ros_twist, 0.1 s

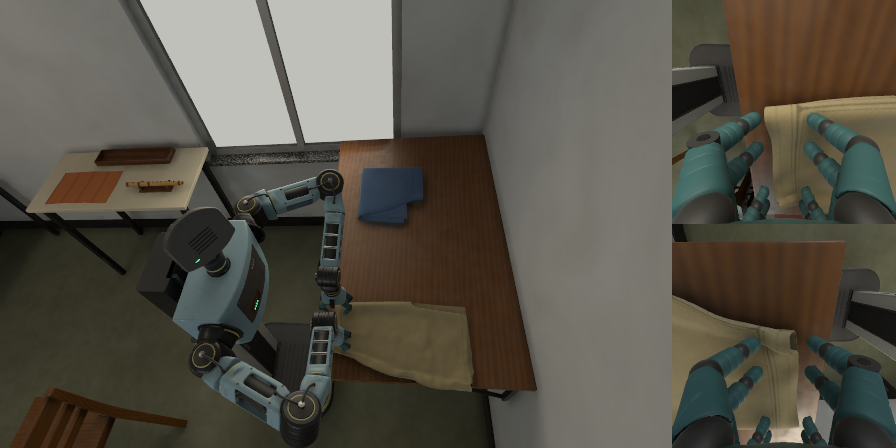R 329 -68 34, 0 5 -100, -100 0 0, 47, tips 18 -32 131, 19 32 131, -19 32 131, -19 -32 131. L 327 61 38, -1 -5 -100, 100 0 -1, 46, tips 19 31 131, 19 -31 131, -19 -31 131, -19 31 131. Base. Camera 540 -477 1326, -16 57 -81, 99 8 -13

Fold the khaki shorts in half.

right_twist: {linear: {x: 0.001, y: 0.005, z: -0.035}, angular: {x: 0.00, y: 0.00, z: 0.00}}
right_gripper: {position: 0.047}
right_thumb: {thumb_x: 0.000, thumb_y: 0.000, thumb_z: 0.000}
right_index: {index_x: 0.000, index_y: 0.000, index_z: 0.000}
right_middle: {middle_x: 0.000, middle_y: 0.000, middle_z: 0.000}
right_ring: {ring_x: 0.000, ring_y: 0.000, ring_z: 0.000}
left_twist: {linear: {x: -0.005, y: -0.007, z: -0.037}, angular: {x: 0.00, y: 0.00, z: 0.00}}
left_gripper: {position: 0.046}
left_thumb: {thumb_x: 0.000, thumb_y: 0.000, thumb_z: 0.000}
left_index: {index_x: 0.000, index_y: 0.000, index_z: 0.000}
left_middle: {middle_x: 0.000, middle_y: 0.000, middle_z: 0.000}
left_ring: {ring_x: 0.000, ring_y: 0.000, ring_z: 0.000}
cmd_vel: {linear: {x: 0.000, y: 0.000}, angular: {z: 0.00}}
